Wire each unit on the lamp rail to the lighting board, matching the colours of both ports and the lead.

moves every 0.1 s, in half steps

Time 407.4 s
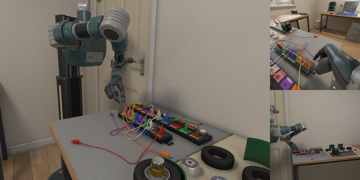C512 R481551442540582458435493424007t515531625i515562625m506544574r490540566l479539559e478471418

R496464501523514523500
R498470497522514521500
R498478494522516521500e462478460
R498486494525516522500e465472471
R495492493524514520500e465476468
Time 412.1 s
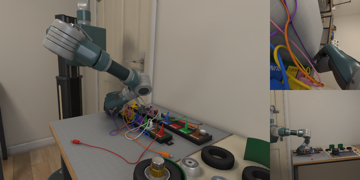C512 R471568439479574564405500469000t515538624i516558626m506544571r490540563l479539556e443490387

Rm500500497r500500497l501501498
Rm500500497r500500497l500500498
hold
R501498504t501510497i502487495m500500497r500500497l500500498
R501478504t502516494i503481492m500500497r500501498
R501454504497500500500i503483493m500500497r500501498l500501498
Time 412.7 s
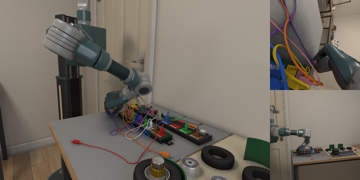C512 R472567439479574564405500469000t515537624i516557626m507544566r490540559l479540553e443489387

R502438503489496495500t501511497i502489497m500500497
R508432504481492494500t501509497i501491497m500501498r499501498l500501499
R516432508474488491500l500501499
R521438509470486489500r500501499e529442516
R529450509468486489500r500502499
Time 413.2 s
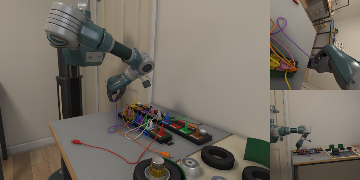C512 R475550439481586547408500462000t514537624i516557626m507545563r490542556l478541551e445476388

R533464509466486487500
R536480509468486486500
R536492509470488485500
R536498509471488484500
R534498510471486484500
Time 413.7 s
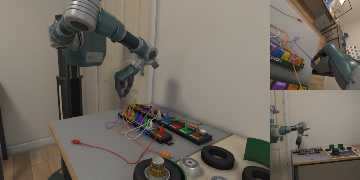C512 R485545439489598518413500451000t514537624i516557626m507545563r490543556l478541551e456467396

R534498510470486482500
R535498507470486482500
R535500507472486481500
R533500509472486481500
R533500509472486478500
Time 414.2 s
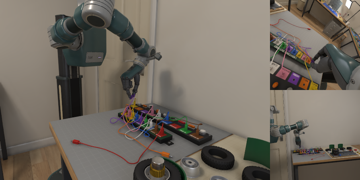C512 R495545440506599491420499440000t514537624i516557626m507545563r490543556l478541551e466463406

R533500509472486478500
R533500509472486478500
R533502509474486477500
R532504507476486476500e528490544
R531508505476486476500
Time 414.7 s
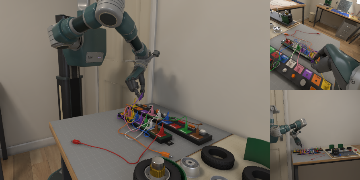C512 R504545441526592471428499431000t514537624i516557626m507545563r490543556l478541551e474460417

R528516505476488476500
R521522505476488476500
R515524504477486474500
R509524506478486476500e521534522
R503518505483490480500e514538510
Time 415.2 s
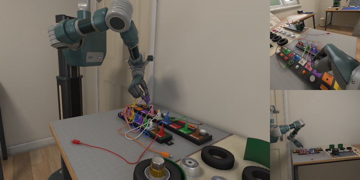C512 R512550441553573457438498422000t514537624i516557626m507545563r490543556l478541551e481464427

R500512503488492484500e508530504
Re503516500
R497500502498498497500
hold
hold
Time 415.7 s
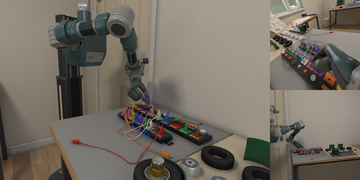C512 R512551441560566455441499419000t514537624i516557626m507545563r490543556l478541551e482469428

hold
hold
R495508513501500502500e501522494
R491516526503502500500e501546487
R491522529504502499500e500558490
R492524523504500499500e499552491
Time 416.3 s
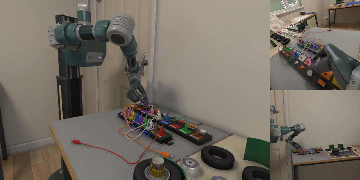C512 R510555445559568457440501420000t514537624i516557626m507545563r490543556l478541551e483476426

R495522513e499536496
R499518506e500520497
R500514503
R500510503
R500508503
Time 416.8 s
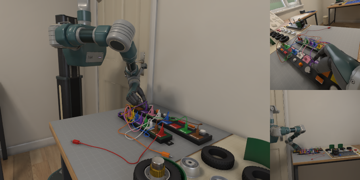C512 R510559446559568457441501420000t514537624i516557626m507545563r490543556l478541551e483482426

R500508503
R500508503t502511497i502489496
R500508503501500502500t501513496i502487495e497518495
Rt502514495i503485494e495518493
R500506500t502517494i503484494
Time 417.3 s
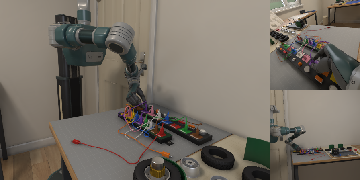C512 R510560447559569457441501420000t515537624i517556625m507545563r490543556l478541551e482485425

Rt502518493i503482493
Rt501519493
hold
Ri503481492
Rt502522491i504478490
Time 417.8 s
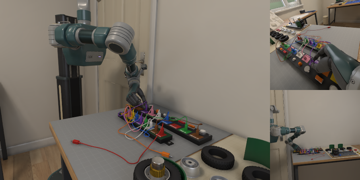C512 R510560447559568457441501420000t516537624i517556626m507545563r490543556l478541551e482485425

R500506500t503529486i505471485
R497508500t503530486
R498512501i506470485
R500514503
R501516502
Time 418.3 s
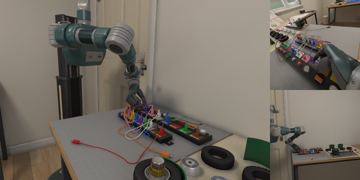C512 R510561447559568457441501420000t516538624i516556626m507545563r490543556l478541551e482485425

R501518502t503530486i506470484
hold
R500514503
R500508500
R502502499
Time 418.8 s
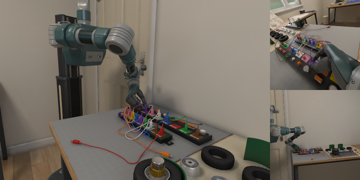C512 R510561447559568457441501420000t517538624i516556625m507545563r490543556l478541551e482486425

R502502499
hold
hold
R500500503500500500500
hold
hold
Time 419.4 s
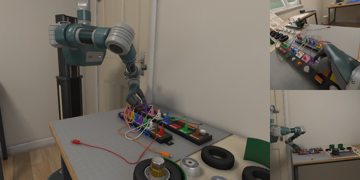C512 R510561447559568457441501420000t516538624i516556625m507545563r490543556l478541551e482485425

hold
R500500503
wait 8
Rt503528487i506472486r500500501
Rt501517494i503483493m500498503r500498504l501499503
Rt500502499i501498499m500497506r500497508
Rt499495500i499504500m500499510r500499505l501498507
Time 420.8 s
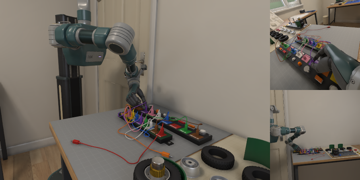C512 R510561447559568457441501420000t516537624i516557626m507543566r490541560l479540553e482485425

Ri499504500r500500503
Rt499496500i499504499m500501504r500500502
R498498501t500498500i500502500r500500502l500500502
Ri500501500r500500502
R500496500t500501500i500499500r500500502
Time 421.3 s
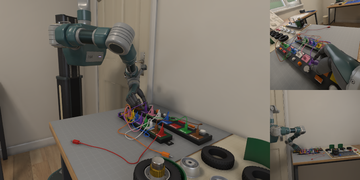C512 R510561447559569457441501419005t515532624i516562625m507544574r490541565l479539559e482485425

R502494499i500499500
R502490499
R502486499
R502484499
R503488500
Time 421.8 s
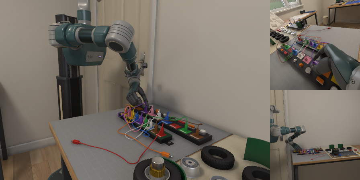C512 R510558446559569457441501420004t515533624i516561625m507544574r490541566l479539560e482483424

R501492502
hold
hold
hold
Rt500504500i500495500
hold
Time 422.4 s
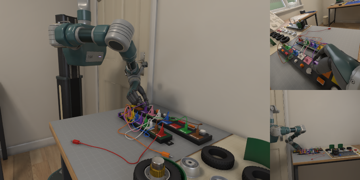C512 R511557446559569457441501420001t515535624i516558626m507544574r490541566l479539560e482482424

Rt500504500i501495500
Rt500504500i501495500
Rt500504500i501495500
Rt500502500
Rt501505499i501494498r500500499l500500499
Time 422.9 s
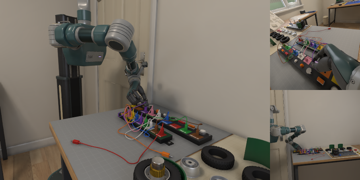C512 R511557446559568457441501420000t515538625i517554626m507544574r490541566l479539560e482482424

Rt500509497i501490496m500500497r500500497l500500497
Rl501500497
R500502503m500500497r500500497
R498506504t501509497m500500497r500500497l501501497
R496512505i502490497m500500497
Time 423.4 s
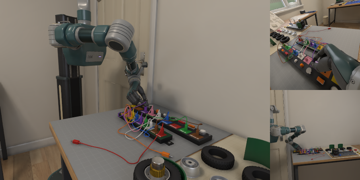C512 R511558446559568457441501420000t515539624i516553626m507544569r490541561l479540555e482483424

R498516504t501510497m500500497r500500497l500500498
R498518504t500511497i502489496m500500497r500500497l500500498
R498518504i501489496m500500497l500500498
Rm500500497r500501498l500501498
Rt499512496m500501498
hold
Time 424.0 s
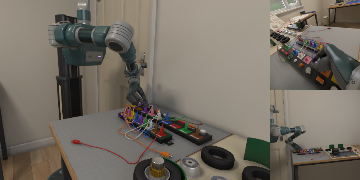C512 R510558446560567457441501420000t517538625i517551625m507544564r491541557l479541552e482484425

Ri501490496m500501499r499501499l500501499
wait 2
Rr500501499
hold
R498520504
R498526504
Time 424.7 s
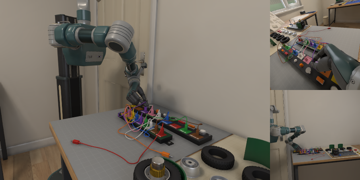C512 R510558446560567456441501420000t517538625i517550625m507545563r490543556l478542551e482484425

R496530505
R497528507
hold
R497526507
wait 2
R501510504
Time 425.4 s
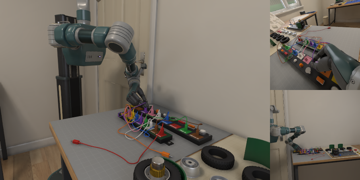C512 R510559446560567456440501420000t517538625i517550625m507545563r490543556l478542551e482484425

R502498503
R500496503
R498498504
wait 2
Rt501509497i502492497r500500501
Rt500502498i500499499m500499504r500499502l501498502
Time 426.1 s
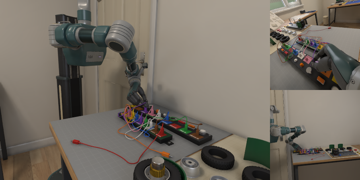C512 R511559446559568457441501419000t515540624i517552625m507545563r490543557l478541551e482483424

Rt500494500i499508500m500498508r500498507l501498505
Rt499492500i498510500m500500506r500498508l501498507
Rt500492500i499510500m499501505l500499506
Rt500496500m499501503r500499503
Ri499502500r500500502
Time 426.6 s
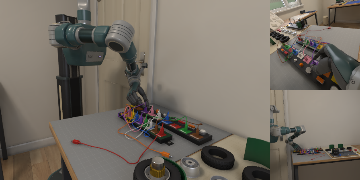C512 R511559446559569457441501419008t515531624i516563625m506545573r490540566l479539559e482483424

Rm500500501
R500498500m500499501
hold
R496492505m500499501
R486482512e503486505
R478474518501500502500
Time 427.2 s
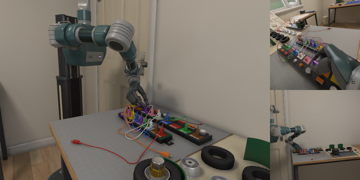C512 R510557447559569457441501420007t515531624i515563625m506543574r490540566l479539559e482482425

R475470520503498505500e503466508
R475468517508496514500e500450503
R480466509513494522500e491434494
R480468492520494528500e475436471
R479470473521494529500
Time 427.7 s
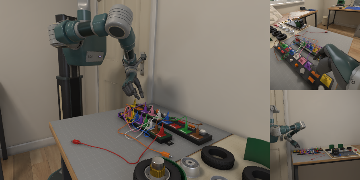C512 R503549449549580467444500417007t515531624i515563625m506543574r490540566l479539559e480468423

R476474456520494532500
R467482440520492532500
R459488428519492531500
R454494420517492532500
R454496417517494532500
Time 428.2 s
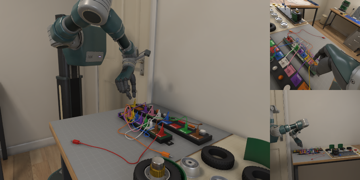C512 R493545433524596486449500414007t515531624i515563625m506543574r490540566l479539559e461460401

R453498416517494532500
R453498416517492532500
R454498417516492533500
R454500417516492533500
R453500416516494533500
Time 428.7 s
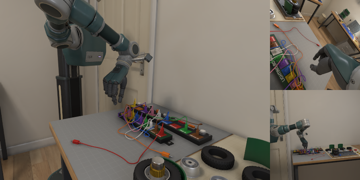C512 R479545411495600504455501411007t515531624i515563625m506543574r490540566l479539559e437460387

R453500416514494534500
R454500417514492534500
R454504417514492534500
R452514419514492534500
R456528423513492532500
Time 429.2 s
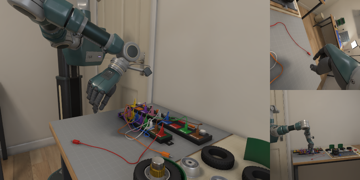C512 R466546388464592517460501408007t515531624i515563625m506543574r490540566l479539559e423463382

R463544433511492534500
R470554447513492535500
R481558462513492535500
R488548476511494529500
R493532490506494523500
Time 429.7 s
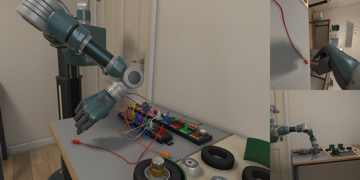C512 R458559374436573525465501406007t515531624i515563625m506543574r490540566l479539559e431472383

R497518500503496515500
hold
hold
hold
R491506504
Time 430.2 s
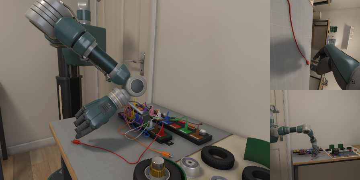C512 R457561374431568525467500406007t515531624i515563625m506543574r490540566l479539559e435474383

R485512506
R483516507
R487518506499502498500
R492518506
R496516505500500500500
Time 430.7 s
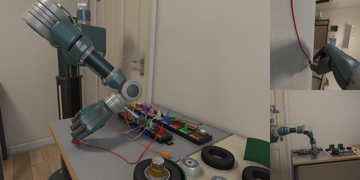C512 R454566375432569525466500406007t515531624i515563625m506543574r490540566l479539559e433476383

R498514504
R500510503
hold
R500500503
Ri500499500
hold
Rt500502500i500497500
Rt500504500i500495500
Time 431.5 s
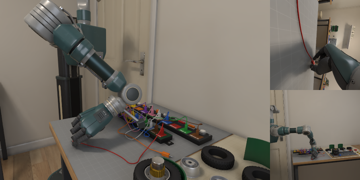C512 R454568375432569525466500406006t515531624i515563626m506543574r490540566l479539559e434477383

Rt500504500i501494500
Rt500504500i501493499
Rt500504500i501492499
Rt500504500i501492499
Rt500501500i501496499
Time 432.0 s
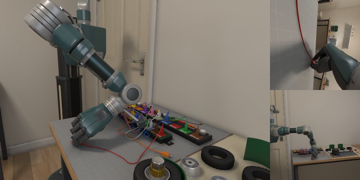C512 R454568375432569524466500406000t515536625i515559627m506543574r490540566l479539559e434477383

Rt501505498i502492497m500500499r500500499l500500499
Rt501508497i502489496m500500497r500500497l501500497
hold
Rt501508498i502489497m500500497r500500497l501501497
Rm500500497r500500497
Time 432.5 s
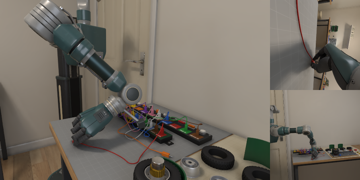C512 R454568375432569524466500406000t515537624i516558626m506544571r490540563l479539556e434477383

Rm500500497r500500497l500500498
R498498504t501510497i502487495m500500497r500500497l500500498
R498480504t501515494i503481492m500500497r500500497l500500498
R501456504500500497500i503483493m500500497l500501498e486470498
R506438513496502488500t501510496i502490496m500500497r500501498l500501498
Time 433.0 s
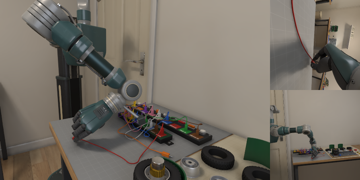C512 R454565375432569525466500406000t515537624i516556626m506544567r490540559l479540553e433474383

R513430525492504479500t501509497i501492497m500500497
R523428540488504472500m500501498l500501499
R534430552487504468500i502490497m500501498r499501499
R550440565487506468500t502511496i502488496
R561450572486506466500t502513496i502486495r499501499
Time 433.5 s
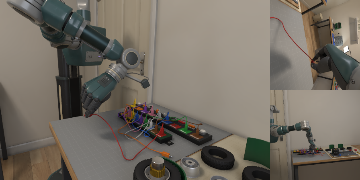C512 R463546386454587518463500407000t515537624i516557626m506545563r490541557l478541551e425463382

R569466571486506466500t502515495i502484494r500501499e532476514
R573480566486504466500t502517494i503483493r500502499
R576492559486504466500t502515495i503485494
R576496552486506466500t502509497i502490497l500501499
R579498542486506466500i501492497l500501500
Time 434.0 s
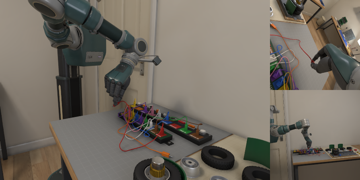C512 R484542402484598506459499409000t515537624i517557626m506545563r490543556l478542551e436459387

R581498536483504465500i501491497
R584500526483504465500t501508498
R587500519483506465500
R589500511483506465500t501509497e552504529
R589502506483504465500t501509497
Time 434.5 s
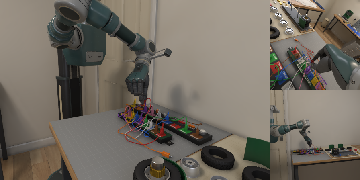C512 R508542407515598491454499411000t515536624i516557626m506545563r490543556l478542551e451460394

R591504497481504467500t501511496i501489496
R592510489481504467500t502512496i502487495
R585520485481504467500t502514495i503485494
R572530484481504467500t502516495i503484494
R554534486481504467500t502518493i503482493
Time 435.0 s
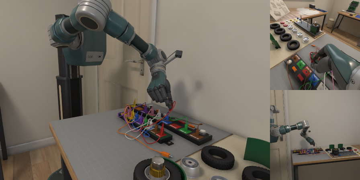C512 R533546403543586474450499413000t515537624i517556626m506545563r490543556l478542551e463467402

R536532489480504468500t502519493
R518524495483504473500i502481492
R506516498489504481500t503515495i501483494
R500506500493502490500t503509497i500489496
Rt503508498i501491497
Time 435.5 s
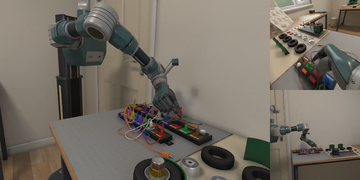C512 R539551401559572463447499415000t515537624i517557626m506545563r490543556l478542551e468474405

hold
Rt501509497
hold
hold
R498494511498500501500
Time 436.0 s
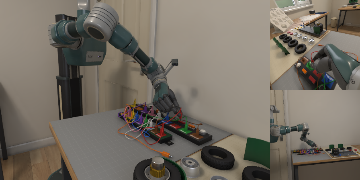C512 R539551401559571463447499415000t516537624i516557626m506545563r490543556l478542551e468474405

R498490521497500502500
R499492533495500506500
R498500538493500507500
R499512530495500506500e515526514
R499520516e504532502
